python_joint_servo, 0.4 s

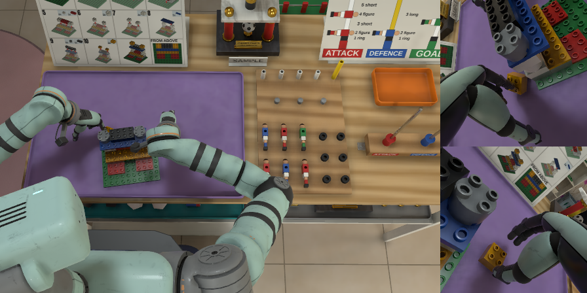R joints 43 34 -53 111 50 -106 103, 466 -90 857, 1 1 -100, 100 -3 1, 44, tips 13 11 104, 20 67 105, 5 68 105. L joints 43 38 -40 99 87 -98 20, 459 133 854, -15 25 -96, -48 83 29, 49, tips 13 3 105, 15 -82 106, 5 -36 62. Torso joints 272. Base. Camera 20 -237 1949, 35 0 -94, 1 -100 0
right.servo_j([0.755, 0.594, -0.929, 1.944, 0.867, -1.845, 1.793])
right.gripper.move(0.044)
right.move_thumb(0.013, 0.011, 0.104)
right.move_index(0.020, 0.067, 0.105)
right.move_middle(0.005, 0.068, 0.105)
left.servo_j([0.753, 0.655, -0.694, 1.727, 1.512, -1.709, 0.353])
left.gripper.move(0.049)
left.move_thumb(0.013, 0.003, 0.105)
left.move_index(0.015, -0.082, 0.106)
left.move_middle(0.005, -0.036, 0.062)
torso.move(0.272)
base.move(0.000, 0.000, 0.000)

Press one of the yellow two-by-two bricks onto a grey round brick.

right.servo_j([0.754, 0.595, -0.928, 1.949, 0.867, -1.850, 1.796])
right.move_index(0.020, 0.068, 0.105)
left.servo_j([0.761, 0.672, -0.692, 1.722, 1.527, -1.718, 0.352])
left.gripper.move(0.051)
left.move_index(0.012, -0.084, 0.102)
